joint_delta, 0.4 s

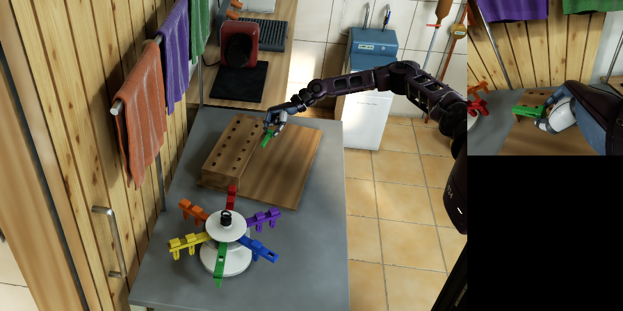R joints 30 81 -47 79 128 -25 7, 514 -444 179, 33 63 -71, 89 -46 0, 8, tips 13 24 104, 13 52 105, 5 37 53, -9 35 48, -18 35 43. Torso joints 753. Base. Camera 654 751 1093, -2 -76 -65, -100 1 2

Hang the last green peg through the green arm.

R498498503494506496492492t501515495i503485494m500499501r500500500l500500500 B516614458
